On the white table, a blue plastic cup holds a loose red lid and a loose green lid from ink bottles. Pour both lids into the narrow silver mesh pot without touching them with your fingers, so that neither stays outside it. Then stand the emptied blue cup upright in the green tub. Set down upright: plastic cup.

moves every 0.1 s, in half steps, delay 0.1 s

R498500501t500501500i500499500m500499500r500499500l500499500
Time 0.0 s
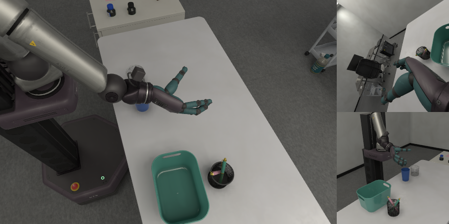C560 R523634348575512565558535426096t515488623i521606624m504606625r487607622l472604602e411554347

R500512506t500504501i500498501r500496500l500497501
R502532516497502503500t500516504i500492503m500495501l500498501
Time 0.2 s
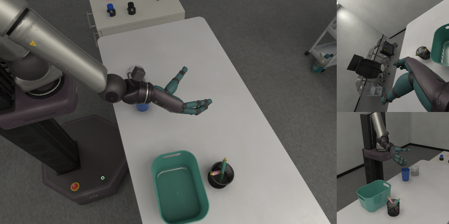C560 R523634348575512565558535426096t515489623i521605624m504606625r487606622l472603603e411554347

R502552529493506510500t500502501i500498501m500497500
R496566538485510519500
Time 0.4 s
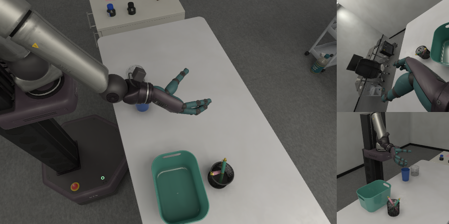C560 R523636350575513564557535426091t515496625i521601626m504604626r488603622l472602603e412555346

R489566543480514524500
R482556540477516527500l500499501
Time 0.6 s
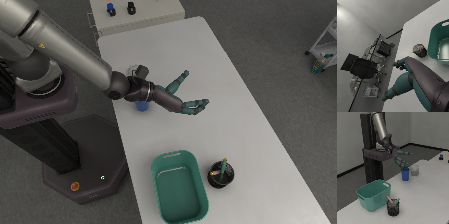C560 R523642352576520561553535423094t515493625i521602626m504603625r488603622l472602603e415555347

R477544536477516527500
R474534532478516525500l500500501
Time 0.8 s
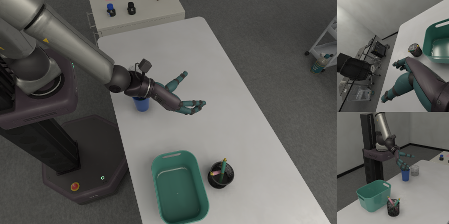C560 R522647355577529556547533418095t515492624i521602625m504603625r488603622l472602604e417554351

R473526529482516524500
R472522527483516521500
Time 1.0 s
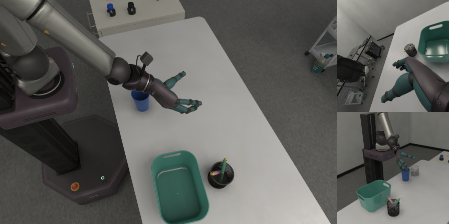C560 R520650358577538551541531414096t515492624i521602625m504603625r487603622l472601604e417553357

R472520525485514519500
R469520523486514516500
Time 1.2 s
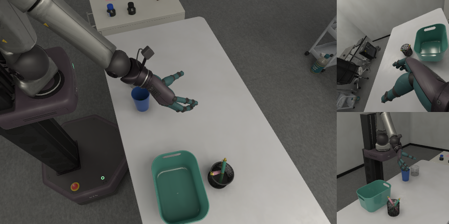C560 R518652360577545546536529411096t515492624i521602625m504603625r487603622l472600604e416552362

R469520523486514516500
R467518524485514515500
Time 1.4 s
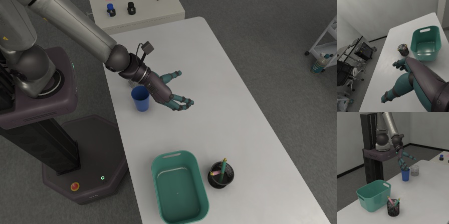C560 R516654362576550541531527409096t515492624i521602625m504603625r487603622l472600604e415552366

R463518525483514515500
R458518527482514516500
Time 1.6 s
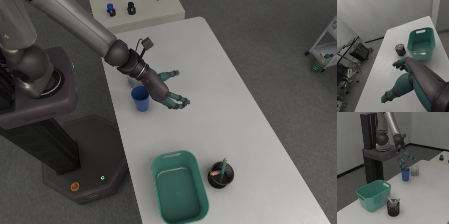C560 R513656363576555536527524407096t515492624i521602625m504603625r487603622l472600604e415551369

R448520529480516518500
R437522535479518521500
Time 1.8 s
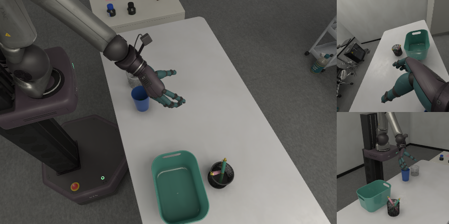C560 R510657365575559530522520405096t515492624i521602625m504603625r487603622l472600604e414551371

R418526542477522523500
R400530549474524526500
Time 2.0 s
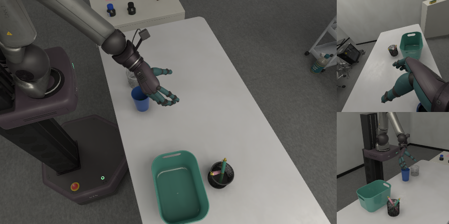C560 R505659368573565523516516403096t515492624i521602625m504603625r487603622l472600604e413551373

R386530551473524529500
R379530551474522532500
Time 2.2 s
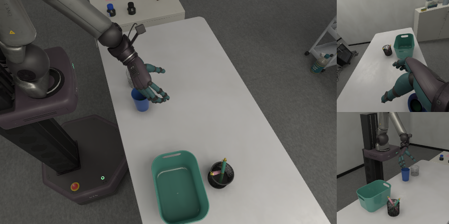C560 R497662372569571513509510401096t515492624i521602625m504603625r487603622l472600604e413551375

R393530541482518530500
R417530530491514527500
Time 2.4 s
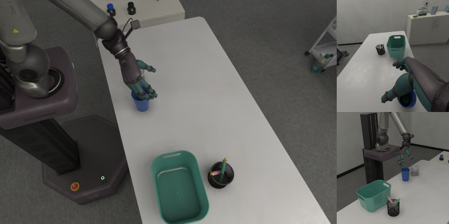C560 R487664375563577504502503400096t515492624i521602625m504603625r487603622l472600604e413551377

R447524517497508520500
R471516508
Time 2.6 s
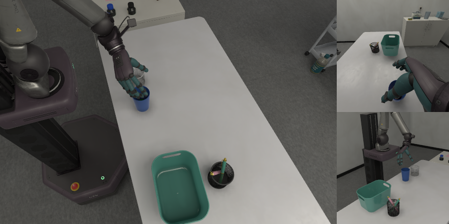C560 R482666377559581500499500400096t515492624i521602625m504603625r487603622l472600604e413551379

R488508503499502504500
R496502499
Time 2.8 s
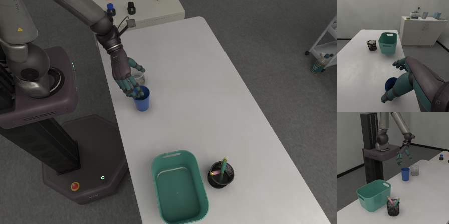C560 R478668378555583499497500400096t515492624i521602625m504603625r487603622l472600604e414551379

hold
hold
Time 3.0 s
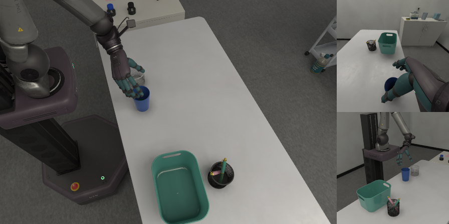C560 R478668378555583498497500400096t515492624i521602625m504603625r487603622l472600604e414551379

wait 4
R497522497
R496546495502502499500
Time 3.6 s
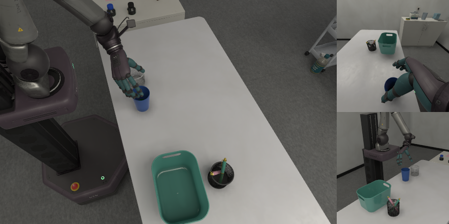C560 R478668378555583498497500400096t515492624i521602625m504603625r487603622l472600604e414551379

R496572495500504500500
R496586495500506500500
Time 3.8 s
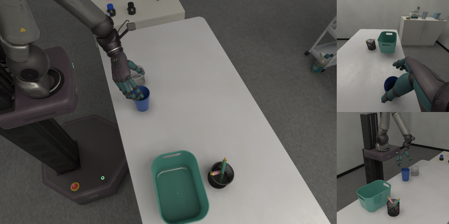C560 R478671378555583498497500400096t515492624i521602625m504603625r487603622l472600604e417552381

R497584497
R498574499
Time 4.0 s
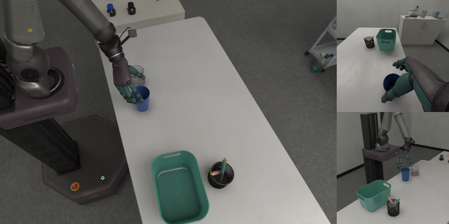C560 R478679378555583497495500400096t515492624i521602625m504603625r487603622l472600604e425555384

R498558499
R498546499
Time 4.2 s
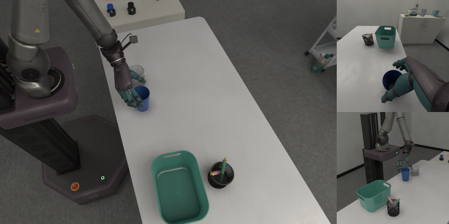C560 R478685378555583497494500400096t515492624i521602625m504603625r487603622l472600604e432559388

R498528499
hold
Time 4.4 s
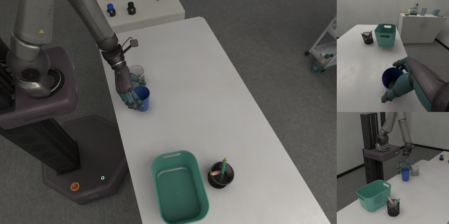C560 R478689378555583497494500400096t515492624i521602625m504603625r487603622l472600604e437562390

hold
hold
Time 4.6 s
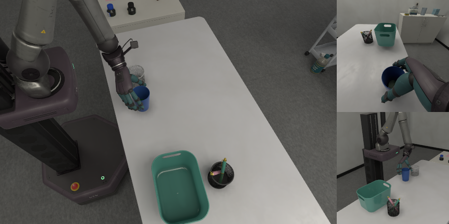C560 R478690378555583497494500400096t515492624i521602625m504603625r487603622l472600604e439563391

hold
R499500498t500505500i500497500m500495500r500495500l500496502
hold
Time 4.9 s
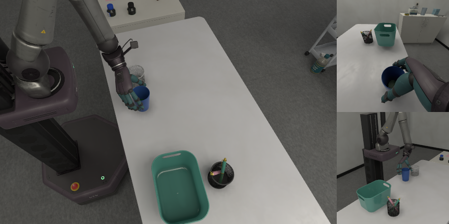C560 R478690378555583497494500400096t515492624i521602625m504603625r487603622l472600604e439564391

Rt500505500i500496500m500495500r500495500l500496502
Rt500504500i500496500m500495500r500495500l500496502
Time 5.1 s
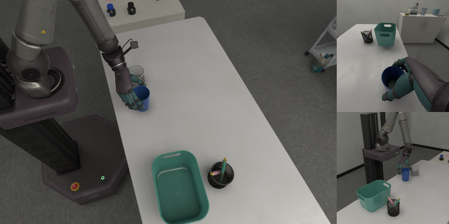C560 R478690378555583497494500400087t515496624i521599626m504598625r488598622l472597606e439564391

Rt500505500i500496500m500495500r500495500l500496502
Rt500505500i500496500m500495500r500495500l500496502
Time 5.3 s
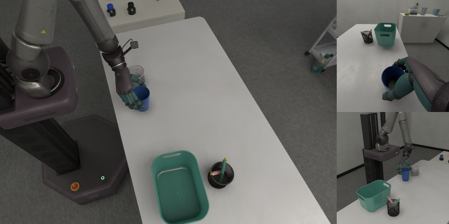C560 R478690378555583497494500400083t515498624i521596626m504596625r488595622l472595607e439564391

Rt500505500i500496500m500495500r500495500l500495502
Rt500505500i500496500m500495500r500495500l500495501
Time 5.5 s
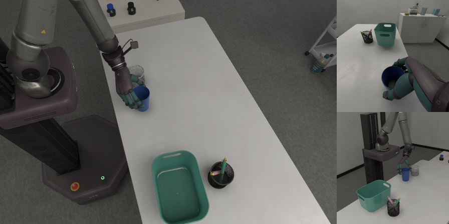C560 R478690378555583497494500400076t515502624i521594626m504593625r488592622l472592608e439564391

Rt500505500i500496500m500495500r500495500l500494501
Rt500505500i500496500m500495500r500495500
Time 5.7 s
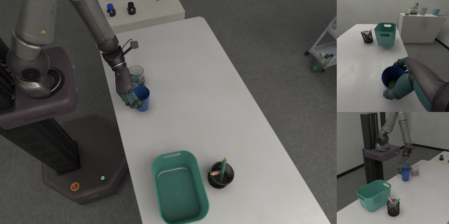C560 R478690378555583497494500400071t515505624i521591626m504590625r488589622l472588609e439564391

Rt500504500i500496500m500495500r500495500l500496500
Rt500499500i500496500m499500500r500495500l500496500
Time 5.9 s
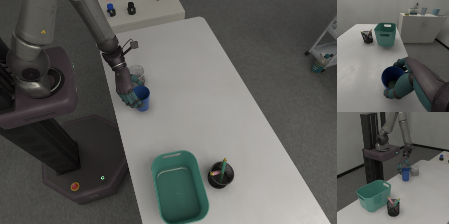C560 R478690378555583497494500400067t515507624i521589626m504588625r488586622l472585610e439564391

Rt500499500i500496500r500495500
Ri500496500r500495500l500497500
Ri500496500m501500500r500501500l500497500
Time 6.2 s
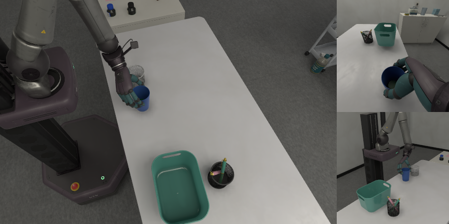C560 R478690378555583497494500400066t515505624i521585626m503588625r488583622l472581610e439564391

Ri500496500r500501500l500497500
Rt500502500i500501500r500499500l500503500
Rt500511500i500497500m500497500r500499500
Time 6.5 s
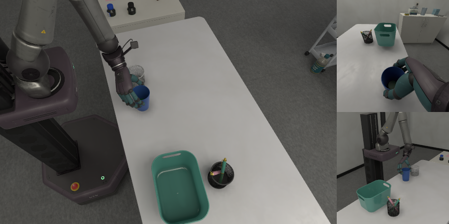C560 R478690378555583497494500400066t515505624i521583626m504588625r488583622l472579610e439564391

Rt501519499i500492499m500495499r500498500
Rt501523498i500488499m500494499r500497500
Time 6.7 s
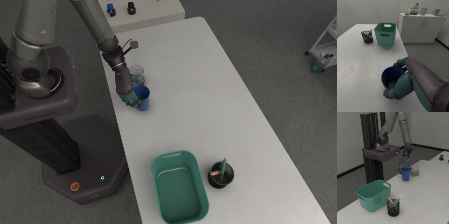C560 R478690378555583497494500400064t515507624i521584626m504587625r487583622l472582610e439564391

R498488499501498502500
R498466501t501523498i499486499m500492500r500496500l500498500
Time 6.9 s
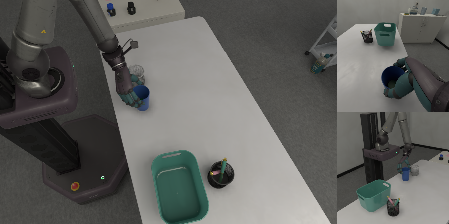C560 R478690378555583497494500400062t516508624i521584625m504587625r487583622l472583610e439564391

R497450503496490507500
R498446507492482517500t500522498m500492499
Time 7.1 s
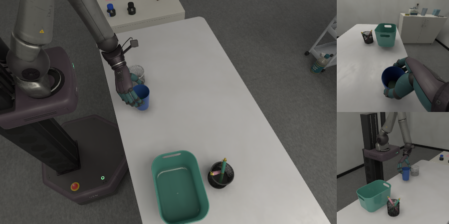C560 R478688378554584497495500400061t516508624i521583625m504586625r487582622l472582610e437562390

R498454507486472525500t500523498r501496499
R498464509483466528500
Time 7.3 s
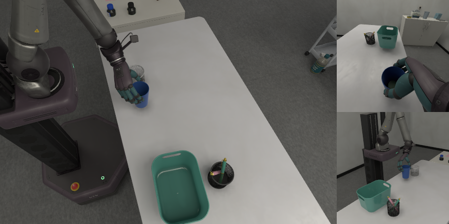C560 R477683379550586498501497400061t516508624i521583625m504586625r487582622l472581610e432559388

R498472509481464528500
R497476511481462528500
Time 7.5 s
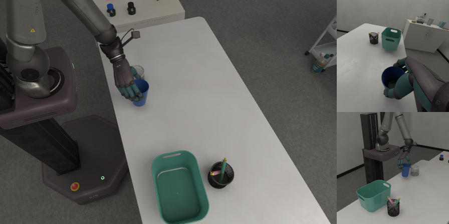C560 R477681380544590498511493401061t516508624i521583625m504586625r488582621l472581610e428557385

R497480511481462528500
R497482511481462528500
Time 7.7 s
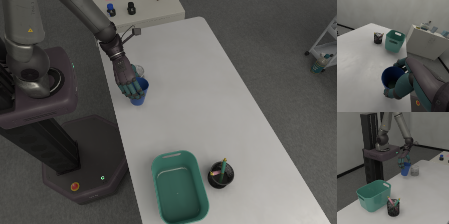C560 R477679381537593497521489403061t516508624i521583625m504586625r488582621l472581610e425555384

R498482513481462528500
R496484514481462528500
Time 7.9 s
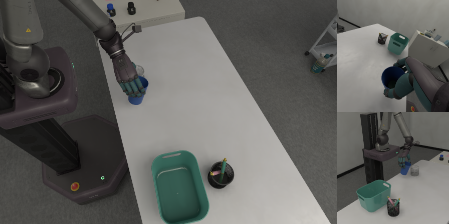C560 R476678381529595496533486407061t516508624i521583625m504586625r488582621l472581610e423554382

R494484516481460528500
R494486516480460526500
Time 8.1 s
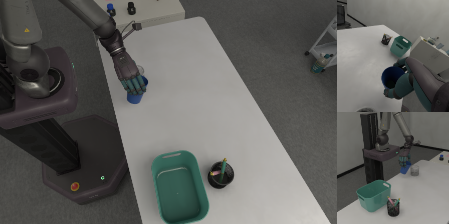C560 R476677383522597493543484411061t516508624i521583625m504586625r488582621l472581610e421554381

R493488519480460526500
R491490519480460526500
